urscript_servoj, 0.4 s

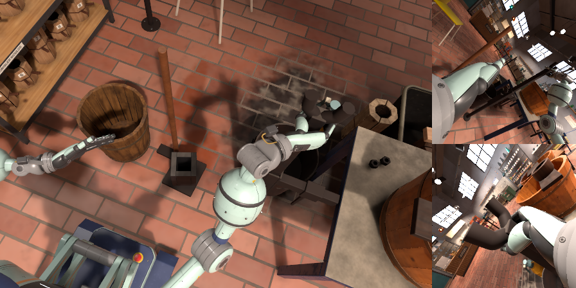R joints 91 27 -17 62 -8 -71 109, 746 -495 1079, 100 0 -10, 0 -100 -4, 18, tips 11 32 122, 18 70 123, 4 61 123, -12 71 121. L joints 98 64 -101 130 145 9 36, 470 46 799, -10 -100 0, -99 10 3, 28, tips 55 -104 75, 26 -140 101, 5 -154 102, -18 -145 97. Torso joints 14. Camera 291 -354 1719, 39 8 -92, 36 -93 7
servoj([1.5882, 0.4728, -0.2921, 1.0907, -0.1467, -1.2444, 1.9049]) # right
rq_move(206) # right
set_thumb([0.011, 0.032, 0.122]) # right
set_index([0.018, 0.070, 0.123]) # right
set_middle([0.004, 0.061, 0.123]) # right
set_ring([-0.012, 0.071, 0.121]) # right
servoj([1.7086, 1.1164, -1.7707, 2.2765, 2.5269, 0.1589, 0.6298]) # left
rq_move(180) # left
set_thumb([0.055, -0.104, 0.075]) # left
set_index([0.026, -0.140, 0.101]) # left
set_middle([0.005, -0.154, 0.102]) # left
set_ring([-0.018, -0.145, 0.097]) # left
set_torso([0.014])

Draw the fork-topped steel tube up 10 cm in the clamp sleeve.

servoj([1.6318, 0.4676, -0.3030, 1.0591, -0.1473, -1.2424, 1.8711]) # right
rq_move(245) # right
set_thumb([0.019, 0.063, 0.109]) # right
set_index([0.020, 0.053, 0.119]) # right
set_middle([0.005, 0.057, 0.121]) # right
set_ring([-0.012, 0.067, 0.120]) # right
servoj([1.7068, 1.1213, -1.7682, 2.2812, 2.5248, 0.1591, 0.6298]) # left
rq_move(179) # left
set_index([0.027, -0.143, 0.098]) # left
